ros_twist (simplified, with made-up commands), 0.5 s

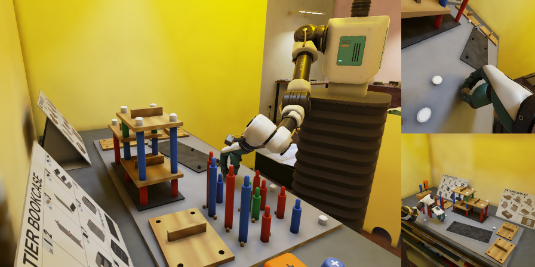R 520 -262 36, 1 -4 -100, -37 -93 3, 12, tips 14 32 124, 23 58 126, 6 60 125, -10 43 56, -22 41 51. Base. Camera 1281 143 450, -79 -54 -30, -57 82 1

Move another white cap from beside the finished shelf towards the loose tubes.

twist: {linear: {x: -0.001, y: 0.002, z: -0.008}, angular: {x: 0.01, y: 0.00, z: 0.00}}
gripper: {position: 0.014}
thumb: {thumb_x: -0.004, thumb_y: -0.053, thumb_z: 0.018}
index: {index_x: 0.004, index_y: 0.028, index_z: 0.009}
middle: {middle_x: 0.002, middle_y: 0.027, middle_z: 0.011}
ring: {ring_x: 0.000, ring_y: 0.000, ring_z: 0.000}
little: {little_x: 0.000, little_y: 0.000, little_z: 0.000}
cmd_vel: {linear: {x: 0.000, y: 0.000}, angular: {z: 0.000}}
